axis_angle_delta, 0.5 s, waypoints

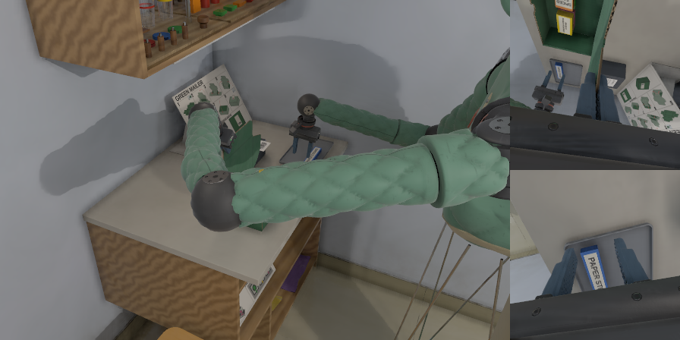R 739 -382 88, 7 1 -100, 100 4 7, 48. L 854 -3 266, 1 -58 -82, 100 2 0, 2. Base. Camera 151 1107 1048, 39 -74 -55, -88 -48 1

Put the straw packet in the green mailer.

right position: -0.9 -10.1 -2.1; rotation: -0.08 1.00 0.05 4.1
left position: 0.0 -0.1 0.0; rotation: -0.60 0.13 -0.79 0.1; gripper: 0.0
base: 0.0 0.0 0.0
